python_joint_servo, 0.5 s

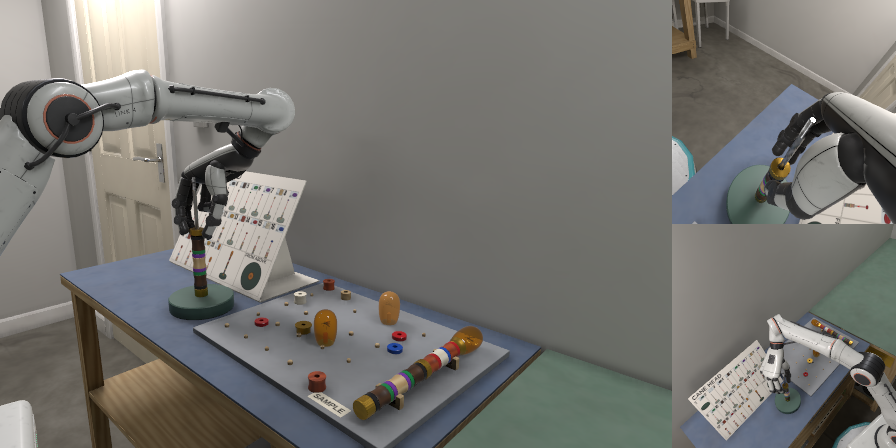R joints -18 31 63 -10 129 -134, 521 283 181, -25 -12 -96, -41 91 0, 35, tips 22 38 176, 34 95 178, 9 94 178, -14 58 94, -30 56 84. Torso joints 328. Base. Camera 220 -689 429, 54 80 -24, 83 -56 0
arm.servo_j([-0.320, 0.546, 1.101, -0.176, 2.246, -2.338])
arm.gripper.move(0.035)
arm.move_thumb(0.022, 0.038, 0.176)
arm.move_index(0.034, 0.095, 0.178)
arm.move_middle(0.009, 0.094, 0.178)
arm.move_ring(-0.014, 0.058, 0.094)
arm.move_little(-0.030, 0.056, 0.084)
torso.move(0.328)
base.move(0.000, 0.000, 0.000)

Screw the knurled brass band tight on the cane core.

arm.servo_j([-0.304, 0.492, 1.180, -0.083, 2.117, -2.205])
arm.gripper.move(0.022)
arm.move_thumb(0.022, 0.044, 0.176)
arm.move_index(0.034, 0.087, 0.178)
arm.move_middle(0.009, 0.085, 0.178)
arm.move_ring(-0.014, 0.058, 0.093)
